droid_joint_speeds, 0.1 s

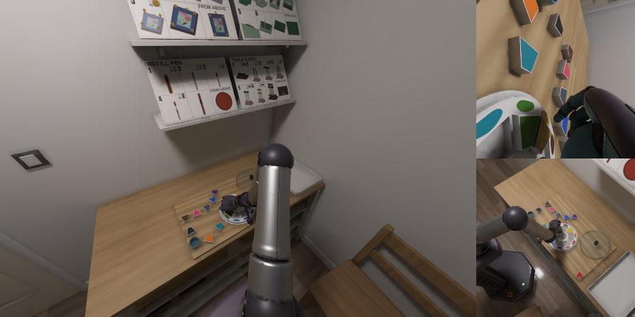R joints 38 53 9 106 -88 -39 -23, 551 -139 59, 57 -19 -80, 32 95 0, 35, tips 14 12 124, 14 79 126, 6 44 65, -10 42 58, -22 41 53. Torso joints 729. Base. Camera 18 107 831, 69 -41 -59, -51 -86 0

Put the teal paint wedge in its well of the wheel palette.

[-0.21, -0.26, 0.09, 0.25, 0.81, 0.68, 0.66, 0.60, 0.000, 0.000, 0.000, 0.005, -0.010, 0.001, 0.000, -0.004, 0.019, 0.000, -0.007, 0.019, -0.001, 0.000, 0.013, 0.000, 0.000, 0.000, 0.00]
